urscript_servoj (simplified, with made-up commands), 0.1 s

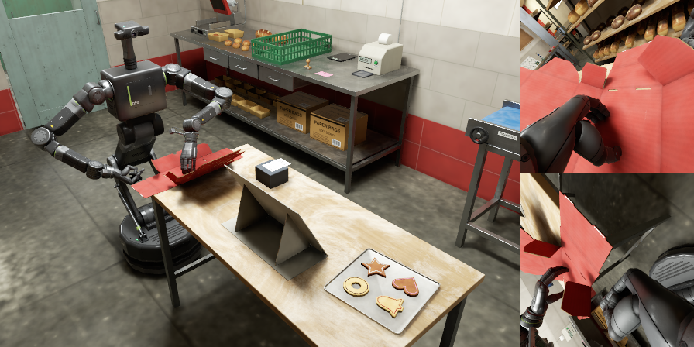R joints 0 63 -31 107 131 -37 62, 352 -176 845, 8 98 20, 40 15 -90, 0, tips 21 43 80, 18 45 124, 6 43 74, -10 40 66, -22 39 60. L joints 72 29 -88 97 54 -51 30, 489 1 837, 1 0 -100, -69 72 -1, 59, tips 16 -10 124, 21 -84 125, 4 -85 125, -12 -85 122, -26 -84 111. Torso joints 290. Base. Camera 2184 -841 1879, -69 52 -50, 62 78 -4
right: servoj([0.0073, 1.0984, -0.5493, 1.8637, 2.2829, -0.6464, 1.0849])
right: rq_move(255)
right: set_thumb([0.021, 0.043, 0.080])
right: set_index([0.018, 0.045, 0.124])
right: set_middle([0.006, 0.043, 0.074])
right: set_ring([-0.010, 0.040, 0.066])
right: set_little([-0.022, 0.039, 0.060])
left: servoj([1.2621, 0.4999, -1.5391, 1.6941, 0.9366, -0.8855, 0.5203])
left: rq_move(98)
left: set_thumb([0.016, -0.010, 0.124])
left: set_index([0.021, -0.084, 0.125])
left: set_middle([0.004, -0.085, 0.125])
left: set_ring([-0.012, -0.085, 0.122])
left: set_little([-0.026, -0.084, 0.111])
set_torso([0.290])
set_base([0.000, 0.000, 0.0000])

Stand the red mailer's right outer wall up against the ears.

right: servoj([0.0384, 1.1948, -0.5435, 1.7927, 2.2772, -0.6825, 1.1775])
right: set_thumb([0.021, 0.044, 0.080])
right: set_index([0.017, 0.047, 0.124])
right: set_middle([0.006, 0.044, 0.074])
right: set_little([-0.022, 0.038, 0.060])
left: servoj([1.2514, 0.5013, -1.5471, 1.6935, 0.9289, -0.8802, 0.5188])
left: rq_move(89)
left: set_thumb([0.015, -0.006, 0.124])
left: set_index([0.021, -0.085, 0.125])
left: set_middle([0.005, -0.084, 0.125])
left: set_little([-0.027, -0.087, 0.109])
